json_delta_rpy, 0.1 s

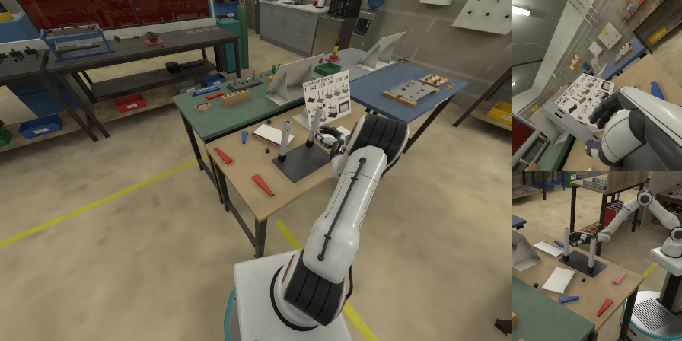R 742 -370 140, 92 38 -13, 38 -92 -2, 36, tips 22 38 177, 34 95 178, 9 95 178, -14 57 94, -30 55 84. Base. Head -11 49. Camera 18 139 756, 64 -13 -76, -20 -98 0

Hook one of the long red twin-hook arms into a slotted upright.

{"arm": {"position": {"x": -3.3, "y": -1.6, "z": 0.8}, "grip": 0.27}}
